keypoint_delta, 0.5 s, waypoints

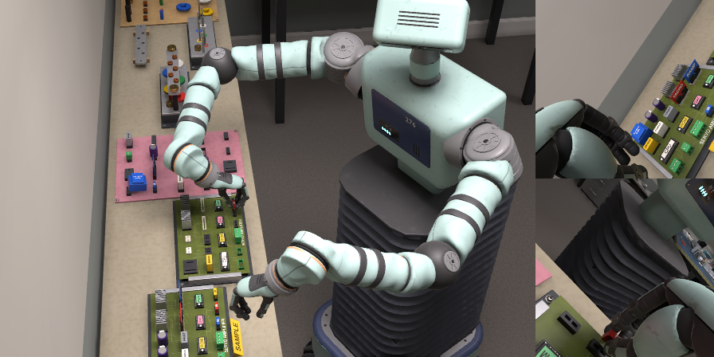R -80 1307 1357, 9 100 1, 99 -9 12, 0, tips 13 32 105, 21 44 106, 6 45 105. L -25 1135 893, 0 100 0, 99 0 -14, 10, tips 13 -28 105, 18 -51 105, 4 -51 106. Base. Camera 2160, 0 67 74, 100 0 0

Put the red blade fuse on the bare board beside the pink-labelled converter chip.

R501509500493500500502499498t503516494i497492497m499492496 L500500500495500501504500499i500500501m500500500 B500501500
